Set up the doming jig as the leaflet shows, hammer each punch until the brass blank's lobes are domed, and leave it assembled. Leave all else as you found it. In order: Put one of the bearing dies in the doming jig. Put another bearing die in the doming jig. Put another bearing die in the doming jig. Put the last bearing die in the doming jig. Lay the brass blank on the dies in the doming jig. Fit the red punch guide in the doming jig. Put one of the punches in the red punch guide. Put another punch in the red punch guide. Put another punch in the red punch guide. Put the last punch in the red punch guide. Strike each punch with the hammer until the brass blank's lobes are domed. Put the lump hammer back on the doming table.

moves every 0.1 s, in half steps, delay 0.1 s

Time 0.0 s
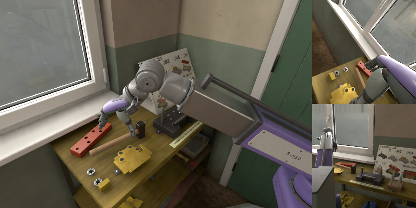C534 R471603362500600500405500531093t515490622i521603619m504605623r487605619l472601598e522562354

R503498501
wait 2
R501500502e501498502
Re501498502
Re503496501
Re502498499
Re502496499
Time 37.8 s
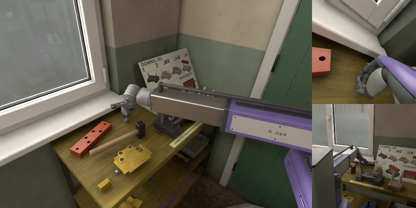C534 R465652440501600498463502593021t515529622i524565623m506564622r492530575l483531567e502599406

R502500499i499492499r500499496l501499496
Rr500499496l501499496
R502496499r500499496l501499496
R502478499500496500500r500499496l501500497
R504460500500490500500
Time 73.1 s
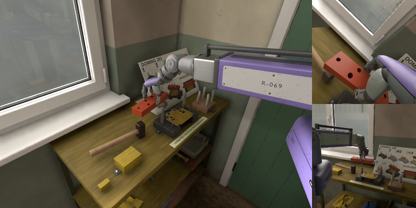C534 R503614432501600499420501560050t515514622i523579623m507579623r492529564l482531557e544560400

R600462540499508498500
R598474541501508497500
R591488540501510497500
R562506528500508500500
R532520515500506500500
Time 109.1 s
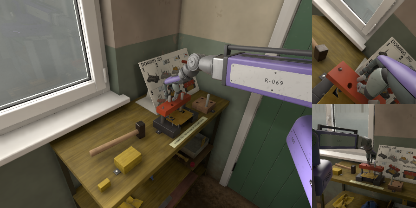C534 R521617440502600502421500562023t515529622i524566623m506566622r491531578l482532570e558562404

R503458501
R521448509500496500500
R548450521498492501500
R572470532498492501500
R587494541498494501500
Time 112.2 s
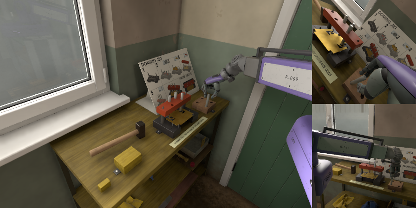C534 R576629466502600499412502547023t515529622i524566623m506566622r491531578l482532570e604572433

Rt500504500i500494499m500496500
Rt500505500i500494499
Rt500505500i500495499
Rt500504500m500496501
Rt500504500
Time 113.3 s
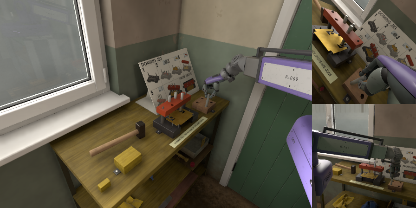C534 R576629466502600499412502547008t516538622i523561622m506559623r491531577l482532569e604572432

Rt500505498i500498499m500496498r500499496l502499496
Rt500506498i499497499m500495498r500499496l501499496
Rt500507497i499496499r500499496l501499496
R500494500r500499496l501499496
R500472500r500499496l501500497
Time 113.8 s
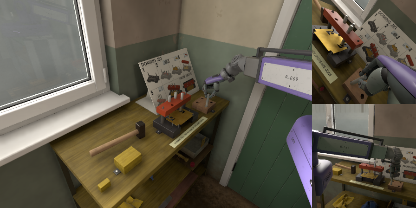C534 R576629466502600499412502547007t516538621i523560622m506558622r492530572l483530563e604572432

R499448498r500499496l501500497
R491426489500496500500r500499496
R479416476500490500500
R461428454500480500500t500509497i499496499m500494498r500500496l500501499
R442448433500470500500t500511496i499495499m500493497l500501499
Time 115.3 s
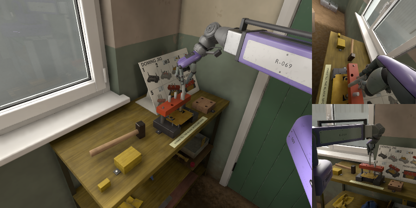C534 R530592434502600501402502480006t516538621i523560622m506558622r492528565l483531557e565542421

R463516490499474503500
R485520495499482503500
hold
R500504500
hold
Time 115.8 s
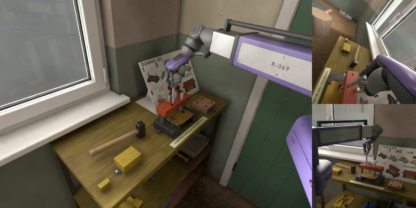C534 R523596432502600501407502463006t516538621i523560622m506558622r492528565l483531557e559545423

hold
R503508501500500504500
R503518501499500509500
R503520501499500509500
R502516499
R502518499
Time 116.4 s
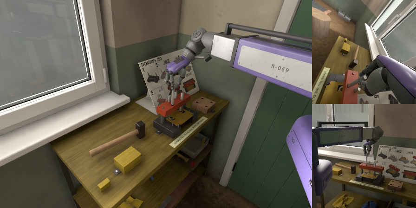C534 R523599432497600500407497463006t516538621i523560622m506558622r492528565l483531557e561549424

R502520499
R500528500
R500540500
R500552500
R502558499
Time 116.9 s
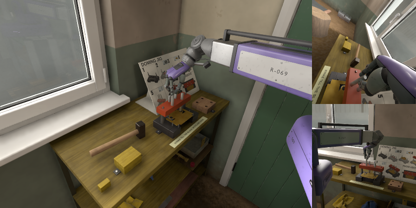C534 R523608432496600500407497463006t516538621i523560622m506558622r492528565l483531557e561557424

R502548499
R502536499
R500518500t499511496m500494497
hold
hold
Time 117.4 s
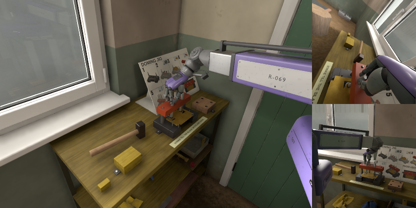C534 R524618432496600500407497463006t515538621i523559622m506557622r492528565l483531557e561564424

R500502500t499508497i500497499m500496498
Rt500503499i500499500m500498500r500500499
Rt500499500i500501500m500501500r500500501l501500500
R500502500r499500500l500500499
Rt500499500i500501500r500500499l499500500
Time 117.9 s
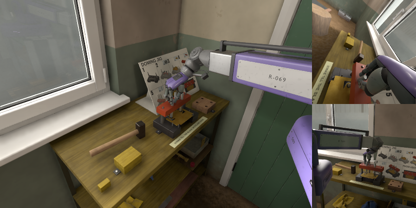C534 R524618432496600500407497463007t515537621i523560622m506558623r492528565l483531557e561564424

Rt500499500i500501500m500501500r500500499l500500501
Rt500497500i500504500m500503500l500500501
Rt500493500i500507500m500507500r500500503l500500502
Ri500505500m500507500r500500505l500500508
Rt500496501i500502500r499502509l500500506
Rt500498501m500501501l500501509
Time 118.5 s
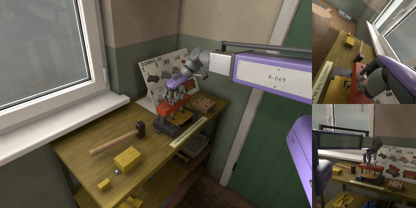C534 R524618432497600500407497463021t515530621i523566623m506565622r492528569l483531561e561564424

Rr500501504l500501505
Rr500501503
Rr500501503l500501502
Rl500501502
Rl500501502
R501496497500498500500t500499500i500501500m500502500l500501503
R499476498500496500500t500496500i500505500m500505500
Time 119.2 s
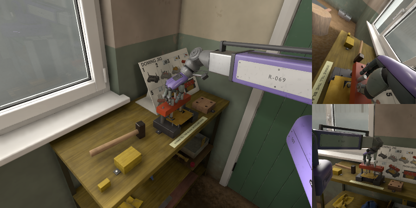C534 R524618432496600500407497463022t515529622i523566623m506566623r492531578l482532568e561564424

R499456498500490500500t500492500i500508500m500508500
R496450495501470497500l500500501
R491456493501450497500
R483468490501440497500
R477482486501438497500
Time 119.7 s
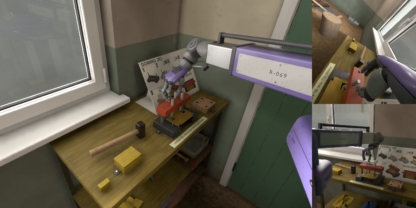C534 R522608431497600501420499440038t515521622i523574623m506574623r492531578l482532570e554555429

R470494480503438497500
R461504475504438498500
R454514469504438498500
R450522465502438499500
R442530461502438499500
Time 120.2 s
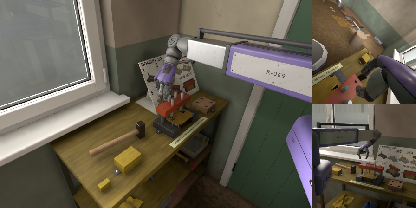C534 R512609425498600503466502406038t515521622i523574623m506574623r492531578l482532570e532556430

R436536457504440498500
R430542452504440498500
R426546449503438501500
R424546448503440503500
R418548445503442503500
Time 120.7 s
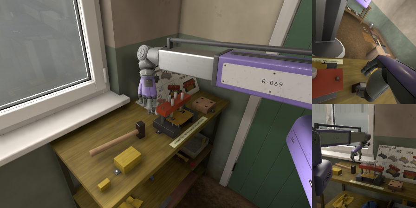C534 R494620413496600505522506403038t515521622i523574623m506574623r492531578l482532570e502566418

R418544445503444501500
R418544444503446501500
R418540444502448504500
R421534447502452504500
R438526457502464504500
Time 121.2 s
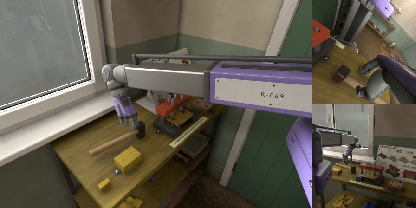C534 R471632398492600504566508425038t515521622i523574623m506574623r492531578l482532570e473575400

R460516471501476502500
R482506488
hold
R502498499501500502500
hold
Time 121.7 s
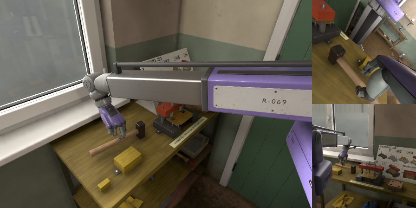C534 R463635393491600504577509436038t515521622i523574623m506574623r492531578l482532570e467577395

R503500501
R501520502498500501500
R500540500498498501500
R499550498
R502550499
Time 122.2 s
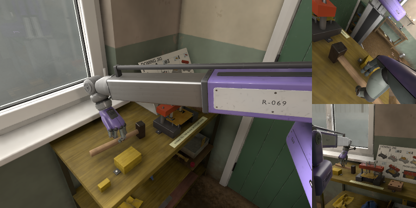C534 R463641393490599503577509437038t515521622i523574623m506574623r492531578l482532570e466584395

R502544499
R502536499
R502520499
hold
hold
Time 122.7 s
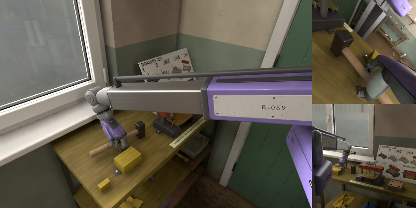C534 R463651393490599503577509437038t515521622i523574623m506574623r492531578l482532570e466591395

hold
hold
hold
R503496503
hold
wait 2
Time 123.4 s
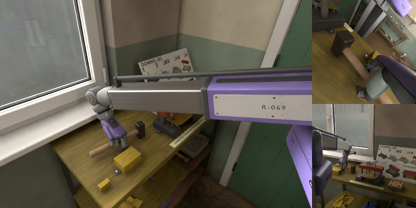C534 R463650393490599503577510437038t515521622i523574623m506574623r492531578l482532570e466591395

Rt500505500i500496500m500496500
Rt500507500i500495500m500494500
Ri500494500
Rt500505500i500494500m500494500
Rt500505500i500494500m500494500
Ri500494500m500494500
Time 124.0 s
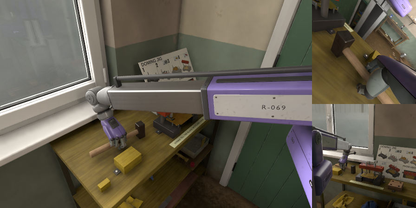C534 R463650393490599503577510437023t515528622i523567623m506566623r492531578l482532570e466591395

Rt500505500i500494499m500494500
Rt500505500i500494499m500494500
Rt500505500m500494500
Rt500504500m500494500
Rt500499500i500503501m500494500
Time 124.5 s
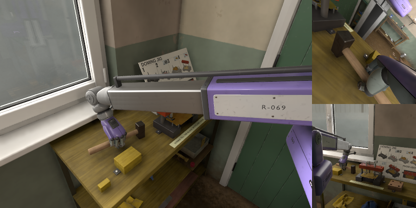C534 R463650393490599503577510437010t515534623i524560622m506557623r492531578l482532570e466591395

Rt501507497i499497499m500496498
Rt503523489i498488496m499490494r500499497l501499498
Rt505536480i497479493m499485490r500499496l501499496
Rt505535478i497479492m499485490r500499496l502499496
Rt504532481i496479492r500499496l502500496
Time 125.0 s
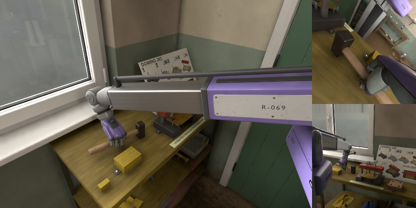C534 R463651393490599503577510437000t516542619i523558622m505546618r492531574l482531567e466591395

Rt504530482i496477491m500491494r500499496l502500496
Rr500499496l501499496
Rt504531482r500499496l501499496
R503486501500502500500i494481492r500499496l500499496
R505466502500506500500
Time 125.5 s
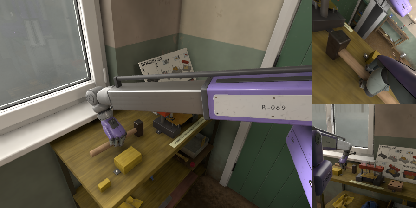C534 R463650393490599503577509436000t515541619i527556622m505545618r492529569l483530560e466590395

R509456505500518500500r500500496l500500498
R515460511501540497500r500500496l501501498
R520466516503554497500
R520466517503560497500
R520466517502560495500t506532481i491482492
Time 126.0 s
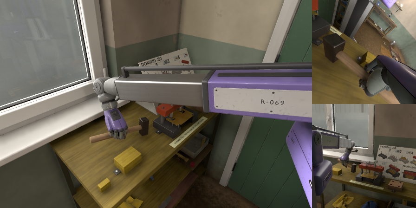C534 R467641396492599507549509413000t515541619i529554621m505545617r492529563l483531556e475582403

R520468517500560496500
R520470516500560496500i492480491m500493495
R520470517500560496500t505530483
R520470517500558496500
R520470517500558496500
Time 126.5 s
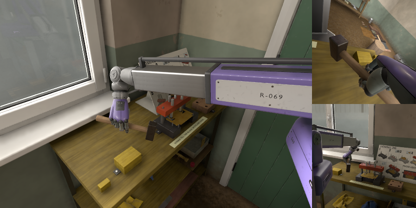C534 R472634401499600509496509400000t517541619i524556621m505544617r493529563l483531556e490576410

R520468517498560494500m500495497
R520468517498560494500
R520470517498560496500
R521470519497560497500
R523468519497560497500
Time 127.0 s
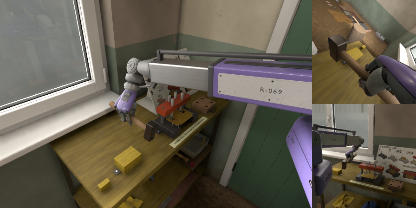C534 R476627405505600506449508414000t517541619i524556621m505544617r493529563l483531556e502571412

R522468517497558497500
R520468517497560497500
R521470519495560498500t503530483i495478490
R520470517496558500500
R520470517496558500500
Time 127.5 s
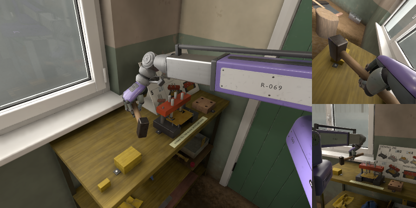C534 R482619411508600499409507458000t516541619i522556621m505544617r493529562l483531556e520564409

R522468517496560500500
R523468519496560500500
R523468519496560500500
R520470517496560500500
R520470517496560502500t502530484
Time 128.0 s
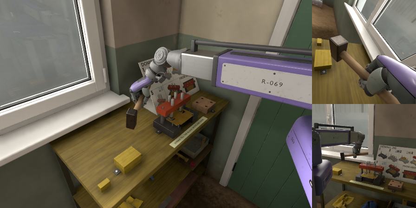C534 R487612416506600493401506512000t516541619i522556621m505544617r493529562l483531556e531558402

R520470517497558503500
R522468517497560503500
R522470517496558502500
R522470517497560503500
R520470517497560503500
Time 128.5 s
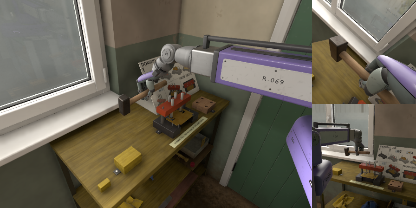C534 R493605420499599490421505562000t516541619i522556621m505544617r493529562l483531556e536552394

R520468517497560503500
R522470517497560503500
R522470517500560504500
R522470517500560504500
R520470516500560504500t501530484i497478490m500496498
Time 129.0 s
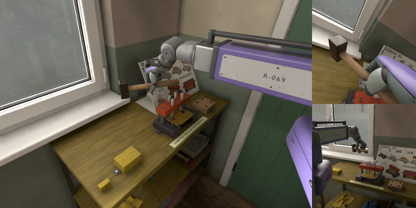C534 R498598425491599492465505594000t516541619i522556621m505544617r493529562l483531556e535547388

R517472515502560504500
R517472515502560504500
R519472514502560504500
R522470517502558504500
R522468517502554504500
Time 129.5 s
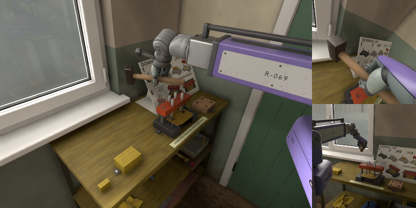C534 R503592429486599499519504598000t515540620i524555621m505544617r493529562l483531556e529542387

R517474515501542502500
R510482509501528502500
R505490502503514501500
R502494499
hold
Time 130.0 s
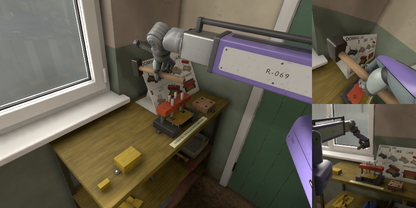C534 R505588431486599503541503591000t515540620i524555621m505544617r493529562l483531556e525539388

hold
hold
R502494499502500504500 B496500500
B486501500
R506494500 B472502500
B458503500
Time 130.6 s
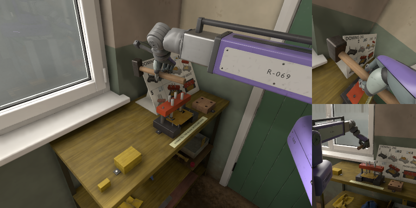C534 R508589430486599502540504591000t515540620i524555621m505544617r493529562l483531556e531539386

B448504500
B443504500
B443504500
B447503500
Rt501529484i495478490m500497498 B455503500
